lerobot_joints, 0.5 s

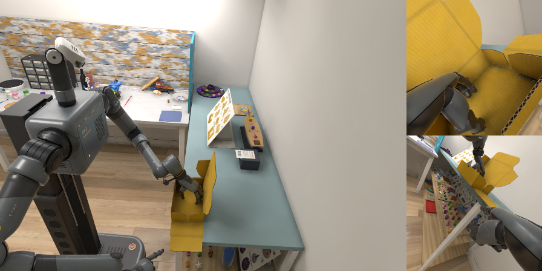R joints -17 64 -22 106 107 -25 -69, 392 -309 807, 17 19 -97, 65 71 25, 4, tips 39 71 101, 33 143 96, 6 41 64, -13 37 59. L joints 17 24 -50 100 1 -64 49, 529 37 878, 0 -1 -100, -98 21 -1, 58, tips 15 -10 123, 27 -85 125, 6 -83 124, -16 -87 121. Torso joints 774. Base. Camera 576 -792 1838, -1 83 -56, 100 5 7
{"right_j1.pos": -17.0, "right_j2.pos": 64.3, "right_j3.pos": -22.1, "right_j4.pos": 106.1, "right_j5.pos": 107.0, "right_j6.pos": -24.9, "right_j7.pos": -69.1, "right_grip.pos": 4, "right_thumb_x.pos": 39.0, "right_thumb_y.pos": 71.4, "right_thumb_z.pos": 101.1, "right_index_x.pos": 33.4, "right_index_y.pos": 143.4, "right_index_z.pos": 96.1, "right_middle_x.pos": 5.6, "right_middle_y.pos": 40.8, "right_middle_z.pos": 64.4, "right_ring_x.pos": -13.0, "right_ring_y.pos": 37.4, "right_ring_z.pos": 59.1, "left_j1.pos": 16.8, "left_j2.pos": 24.3, "left_j3.pos": -50.3, "left_j4.pos": 100.4, "left_j5.pos": 1.4, "left_j6.pos": -64.5, "left_j7.pos": 48.9, "left_grip.pos": 61, "left_thumb_x.pos": 15.5, "left_thumb_y.pos": -9.7, "left_thumb_z.pos": 122.9, "left_index_x.pos": 27.1, "left_index_y.pos": -85.4, "left_index_z.pos": 124.5, "left_middle_x.pos": 5.6, "left_middle_y.pos": -83.3, "left_middle_z.pos": 124.0, "left_ring_x.pos": -16.1, "left_ring_y.pos": -86.5, "left_ring_z.pos": 121.0, "t1.pos": 773.7, "forward.pos": 0.0, "left.pos": 0.0, "turn_left.pos": 0.0}

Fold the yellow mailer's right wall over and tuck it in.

{"right_j1.pos": -7.8, "right_j2.pos": 65.4, "right_j3.pos": -27.0, "right_j4.pos": 106.3, "right_j5.pos": 103.5, "right_j6.pos": -24.4, "right_j7.pos": -61.0, "right_grip.pos": 5, "right_thumb_x.pos": 38.9, "right_thumb_y.pos": 71.5, "right_thumb_z.pos": 100.5, "right_index_x.pos": 33.8, "right_index_y.pos": 146.5, "right_index_z.pos": 91.6, "right_middle_x.pos": 5.6, "right_middle_y.pos": 40.2, "right_middle_z.pos": 64.8, "right_ring_x.pos": -12.6, "right_ring_y.pos": 37.0, "right_ring_z.pos": 59.5, "left_j1.pos": 16.2, "left_j2.pos": 24.3, "left_j3.pos": -50.7, "left_j4.pos": 99.1, "left_j5.pos": 0.7, "left_j6.pos": -63.1, "left_j7.pos": 49.4, "left_grip.pos": 64, "left_thumb_x.pos": 16.4, "left_thumb_y.pos": -8.4, "left_thumb_z.pos": 123.5, "left_index_x.pos": 26.5, "left_index_y.pos": -84.7, "left_index_z.pos": 124.7, "left_middle_x.pos": 5.6, "left_middle_y.pos": -85.9, "left_middle_z.pos": 124.9, "left_ring_x.pos": -15.8, "left_ring_y.pos": -86.7, "left_ring_z.pos": 121.0, "t1.pos": 773.9, "forward.pos": 0.0, "left.pos": 0.0, "turn_left.pos": 0.0}
